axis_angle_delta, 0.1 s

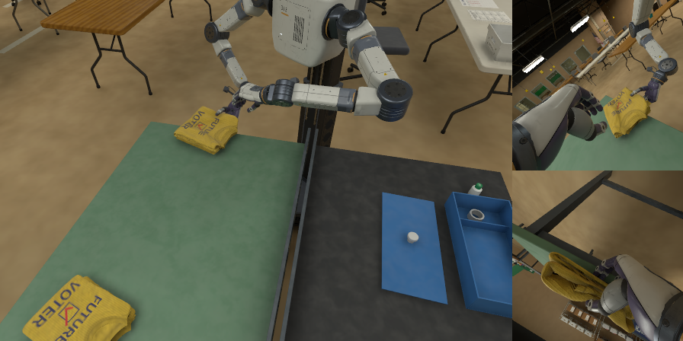R 397 -188 829, 93 26 25, 24 7 -97, 45, tips 15 16 125, 24 76 126, 6 76 126, -9 40 66, -21 39 60. L 432 75 1061, 7 -42 -91, -15 89 -42, 21, tips 15 -29 124, 21 -65 125, 4 -65 125, -13 -65 122, -28 -67 109. Camera 1078 882 1769, -46 -53 -71, -76 66 0

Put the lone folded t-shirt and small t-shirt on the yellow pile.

right position: 0.1 0.1 -0.3; gripper: 4.3; thumb: 0.0 0.2 0.0; index: 0.0 -0.1 0.0; middle: 0.0 0.0 0.0; ring: 0.0 0.0 0.0; little: 0.0 0.0 0.0
left position: 0.0 0.0 0.0; gripper: 2.1; thumb: 0.0 0.0 0.0; index: 0.0 0.0 0.0; middle: 0.0 0.0 0.0; ring: 0.0 0.0 0.0; little: 0.0 0.0 0.0
